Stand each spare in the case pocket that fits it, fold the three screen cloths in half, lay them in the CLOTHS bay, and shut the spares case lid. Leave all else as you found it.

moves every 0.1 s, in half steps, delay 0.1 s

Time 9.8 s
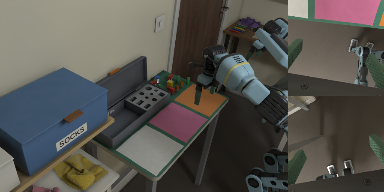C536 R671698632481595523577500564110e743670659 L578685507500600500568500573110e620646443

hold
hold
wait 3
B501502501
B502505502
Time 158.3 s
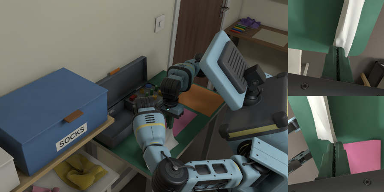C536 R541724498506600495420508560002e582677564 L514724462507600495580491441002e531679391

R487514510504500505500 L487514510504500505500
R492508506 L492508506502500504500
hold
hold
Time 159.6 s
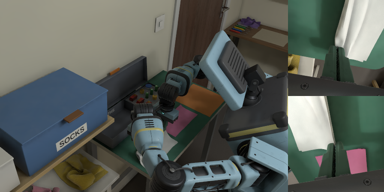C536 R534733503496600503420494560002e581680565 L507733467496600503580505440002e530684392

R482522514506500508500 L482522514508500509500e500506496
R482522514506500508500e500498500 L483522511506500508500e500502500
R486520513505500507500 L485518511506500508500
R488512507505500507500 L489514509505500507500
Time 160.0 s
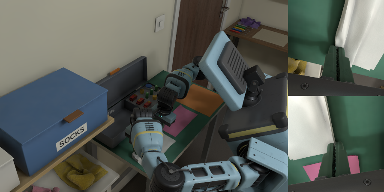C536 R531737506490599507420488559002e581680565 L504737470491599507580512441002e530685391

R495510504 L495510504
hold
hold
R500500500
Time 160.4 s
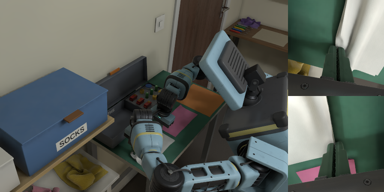C536 R530739507488599509421485559002e581680565 L503738471488599509579515441002e530686391

R500500500500500500510 L499502498500500500510
R498500501500500500505 L499502498500500500505
R498500501500500500507 L498500501
R497498503 L497498503500500500503
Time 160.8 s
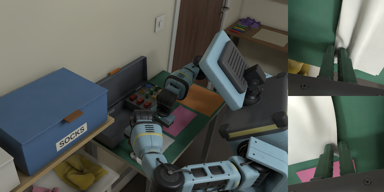C536 R530739507488599509421485559004e581680565 L503738470488599509579515441004e530686391

R497498503500500500514 L497498503500500500514
R494498502 L497498503
R494496502500500500506 L495496504500500500506
R495494504 L495494504
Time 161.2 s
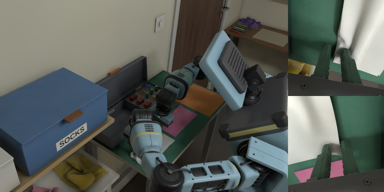C536 R529738508488599509421485559024e581680565 L502738471488599509579515441024e529686392

R493492505500500500504 L493492505500500500504
R492488506 L492488506
R492486506500500500503 L492486506500500500503
R493488505 L493488505
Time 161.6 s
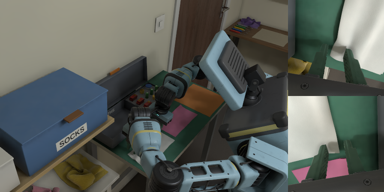C536 R527736509488599509421485559031e581679565 L500735472488599509579515441031e529685394

R495490504 L495490504
hold
R498498501 L498498501
hold
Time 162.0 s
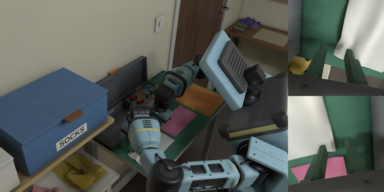C536 R527735509488599509421485559031e581679565 L500734473488599509579515441031e529685394

hold
R508490503 L508488503
R516478506 L516476506
R523466512 L522466510
R527464517500498500500 L529464516
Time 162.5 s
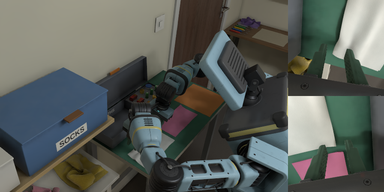C536 R529731511488599509421485559031e583677567 L502730474488599509579515441031e529683395

R532470534499494498500 L537470532497496499500
R537480556498492496503e535488557 L548480547497490497503e491478545
R539490572498490494500e542494569 L556492561498488494500e494478557
R542496578498488494500e548504573 L559496566498488494500
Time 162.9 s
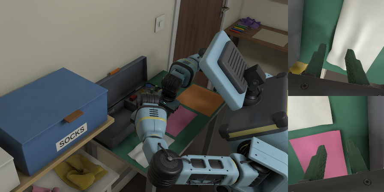C536 R538726523490599507417488554034e590674578 L514725485490599507584512446034e528678404

R543498580498486494500e553510573 L559498568498488494500
R543498582498488494500e558506569 L559498568498486494500
R543498582498488494500 L559498568498486496500
R543498580498488494503 L561498567498488496503
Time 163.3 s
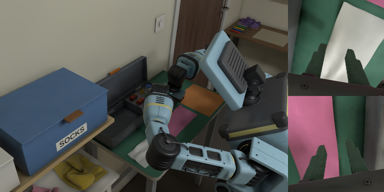C536 R548725541493600504411492546035e602676594 L527725500493600504589508455034e527676419

R543498580498486494500 L561498567498488494500
R543498580499486494500 L559498568498488494500
R543498582499488494500e567508545 L559500568498488494500e517488575
R543498582498488494500e569504540 L559500568498486494500
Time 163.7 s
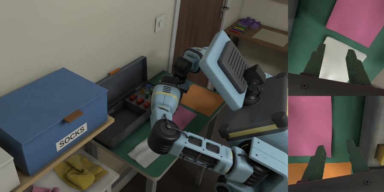C536 R557725559497600502407496537037e616679605 L539724515497600502593504463037e529674436

R543498580498488494500 L559498568498486496500
R540500579498488494503 L560498566498488496503
R534498566498490496500 L549498555498490496500
R526498552498492496500 L538500543500492496500
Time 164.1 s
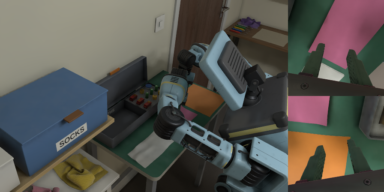C536 R564724573499600500405499530040e630682612 L550724527499600500596501471040e535673452

R514500529 L521500524
L508500508
L500498500500500500500
hold
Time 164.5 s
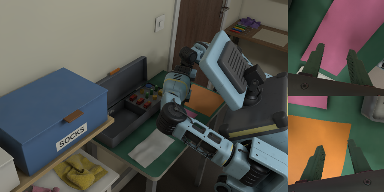C536 R566724576500600500404500528040e633682613 L553724530500600500596500473040e536674455

hold
hold
B500500496
B500500483
B500500466
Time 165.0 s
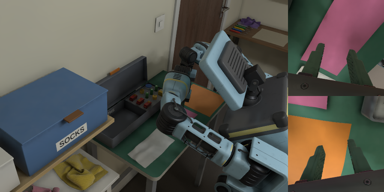C536 R568724578500600500405501530040e635682613 L554724532500600500596500471040e536674457

B500500451
B500500440
B500500434
B500500434
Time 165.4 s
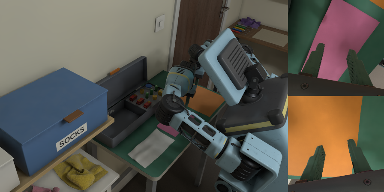C536 R585724589500600500410500543040e660682614 L564724545500600500590500457040e536674477

R502500499500498500500 B500500439
B500500449
B500500464
B500500481
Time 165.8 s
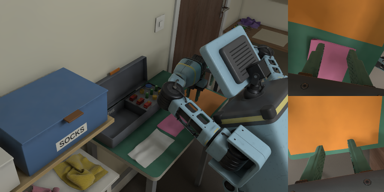C536 R607724599500600500418500557040e683682611 L579724560500600500582500442040e539674495

hold
hold
hold
hold
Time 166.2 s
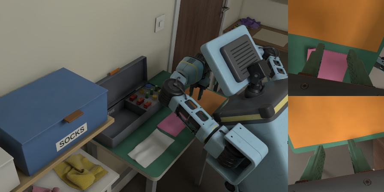C536 R609725600500600500419500559040e684682611 L581724561500600500581500441040e540674496

R500502500 L500502500
R500508500 L500510500
R500518500 L500518500
R501528501 L500526503
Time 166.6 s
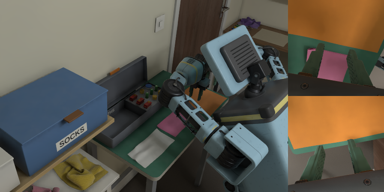C536 R609726600500600500419500559040e685683611 L581726561500600500581500441040e539675496

R501532501 L500532503
R501534501 L500536503
R500536500 L500536503
R500536500500502500500 L501536501
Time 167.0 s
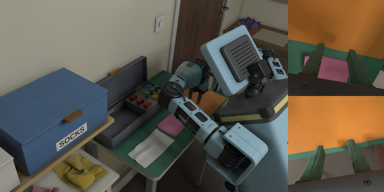C536 R610734600500600500419501559040e685687612 L581733562500600500581500441040e539679497

R501534501 L501534501
R501526501 L500528500
R500518500 L500520500
R500512500 L499512501
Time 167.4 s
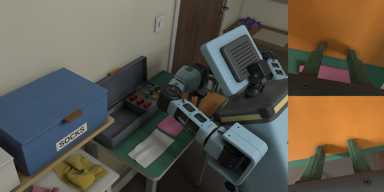C536 R610740600500600500420500560040e686689612 L581739562500600500581500441040e538682498

R500508500 L500508500e500498500
R500506500e500496500 L500506500e501492499
R500504500 Le501500501
R500502500501500501497 L500504500
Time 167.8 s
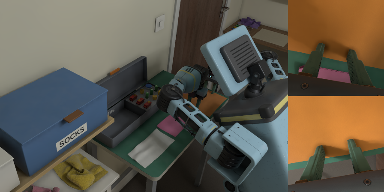C536 R610741600500600500420500560040e686689612 L581740562500600500581500441040e539682498

hold
R500502500
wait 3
R500502500500500500497 L500504500500500500496
R500502500500500500509
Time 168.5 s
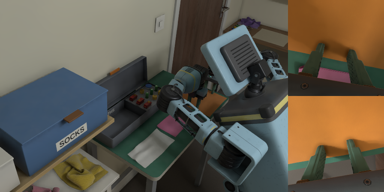C536 R610741600500600500420500560035e686689612 L581740562500600500581500441037e538682498

L500504500
hold
R499502501500500500497 L500504500500500500494
hold
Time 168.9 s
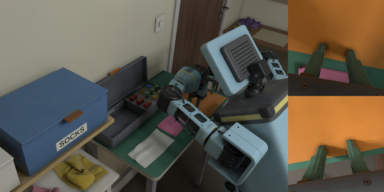C536 R610741600500600500420500560036e686689612 L581740562500600500581500441031e538682498

hold
R500502500500500500494
hold
hold
hold
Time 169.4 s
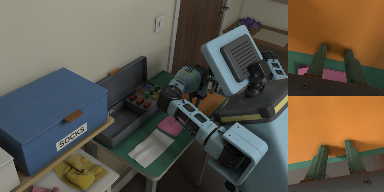C536 R610741600500600500420500560031e686689612 L581740562500600500581500441031e538682498

hold
R500502500500500500495 L499504501500500500495
hold
hold
L500504500
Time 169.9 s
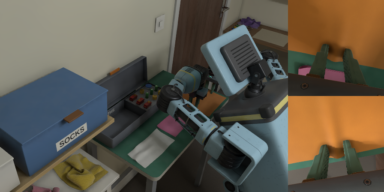C536 R610741600500600500420500560026e686689612 L581740562500600500581500441026e538682498

R499502501499500501495 L500504500500500500494
hold
R500502500500500500500
hold
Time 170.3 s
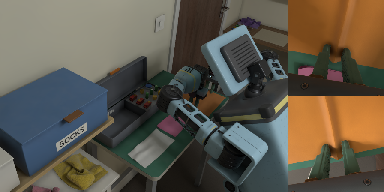C536 R610741600500600500420500560021e686689612 L581740562500600500581500441021e538682498

R500502500500500500495 L499504501500500500495
hold
hold
hold
R499502501500500500495 L500504500500500500495
